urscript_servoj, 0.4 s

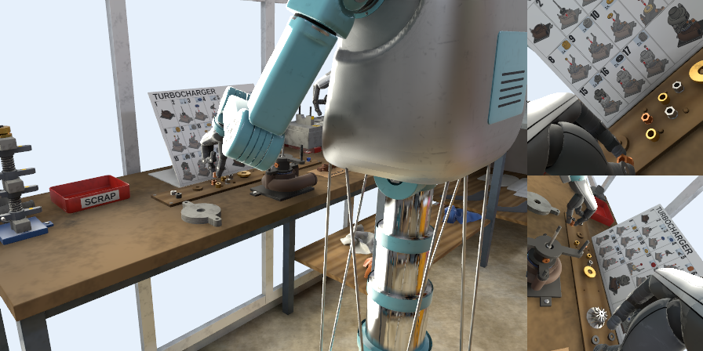R joints 19 46 -20 122 57 -76 -5, 404 -216 202, 0 0 -100, 71 70 0, 11, tips 15 29 124, 15 65 125, 6 44 75. L joints 20 19 -36 98 3 -72 40, 481 157 71, 0 0 -100, -100 -4 0, 1, tips 15 -35 125, 16 -58 126, 6 -44 67. Torso joints 456. Base. Camera -413 838 406, 69 -66 -30, -69 -72 0
servoj([0.3240, 0.7942, -0.3442, 2.1371, 0.9886, -1.3249, -0.0878]) # right
rq_move(227) # right
set_thumb([0.015, 0.029, 0.124]) # right
set_index([0.015, 0.065, 0.125]) # right
set_middle([0.006, 0.044, 0.075]) # right
servoj([0.3551, 0.3371, -0.6214, 1.7091, 0.0484, -1.2641, 0.7068]) # left
rq_move(252) # left
set_thumb([0.015, -0.035, 0.125]) # left
set_index([0.016, -0.058, 0.126]) # left
set_middle([0.006, -0.044, 0.067]) # left
set_torso([0.456])
set_base([0.000, 0.000, 0.0000])

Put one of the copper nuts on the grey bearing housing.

servoj([0.3250, 0.7948, -0.3435, 2.1386, 0.9893, -1.3262, -0.0866]) # right
rq_move(226) # right
set_middle([0.006, 0.044, 0.074]) # right
servoj([0.2950, 0.2457, -0.7594, 1.9432, -0.0766, -1.4854, 0.7579]) # left
rq_move(255) # left
set_thumb([0.016, -0.043, 0.122]) # left
set_index([0.017, -0.050, 0.123]) # left
set_middle([0.006, -0.044, 0.064]) # left
set_base([0.000, 0.000, 0.0001])
